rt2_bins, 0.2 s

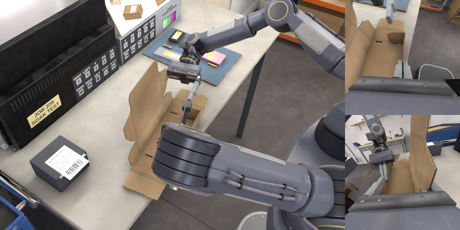R 581 -29 103, -20 95 -26, 98 18 -12, 100. L 473 44 45, 14 -69 -71, -98 -18 -1, 3. Base. Camera 167 661 875, 35 -58 -74, -84 -55 3

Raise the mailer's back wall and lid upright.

0 128 128 118 119 108 137 32 134 126 127 128 128 135 255 128 128 128
